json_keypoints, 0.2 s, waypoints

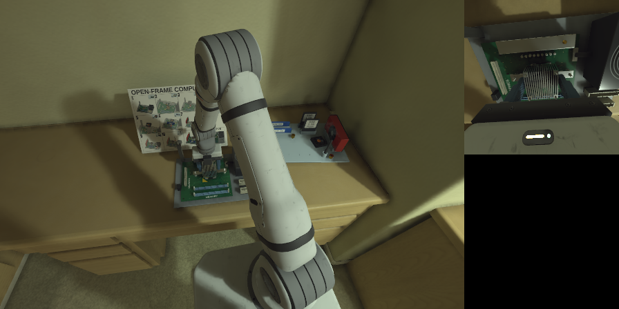R 526 135 66, 0 0 -100, -6 -100 0, 68. Camera -1 136 778, 63 -12 -77, -19 -98 0
{"arm": {"points": [525.3, 135.2, 186.1, 528.2, 178.7, 66.0, 523.2, 91.2, 66.2]}}

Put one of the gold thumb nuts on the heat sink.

{"arm": {"points": [525.4, 135.2, 186.7, 528.5, 181.7, 66.6, 523.2, 88.1, 66.8]}}
